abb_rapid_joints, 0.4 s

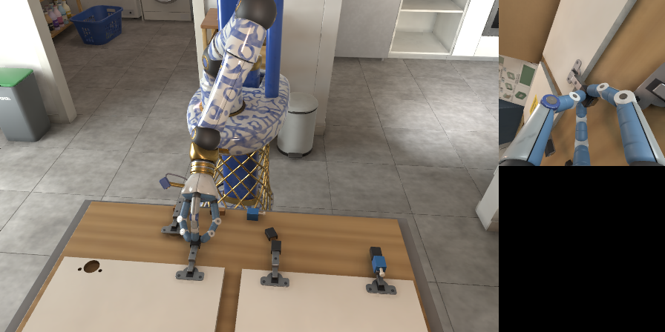R joints -43 45 -37 128 -14 -43 -145, 611 94 861, 81 13 -57, -56 -8 -82, 11, tips 0 -2 144, 16 8 146, -17 9 146. Torso joints 503. Base. Camera 1161 354 1549, -76 -18 -62, -23 97 0
MoveAbsJ [-42.7,45.2,-36.9,127.6,-13.6,-43.5,-145.2], vmax, fine, tool0;
g_MoveTo 10.7;
Set_thumb [0.0,-2.1,144.3];
Set_index [16.5,8.3,145.8];
Set_middle [-17.3,8.9,145.8];
Set_torso [503.3];
Set_base [0.0,0.0,0.0];

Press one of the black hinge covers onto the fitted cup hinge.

MoveAbsJ [-42.5,47.6,-36.4,127.4,-12.5,-45.2,-145.1], vmax, fine, tool0;
g_MoveTo 0.0;
Set_thumb [0.0,0.1,143.3];
Set_index [2.6,5.9,139.8];
Set_middle [-3.3,5.9,139.8];
Set_base [-0.1,-0.1,0.0];
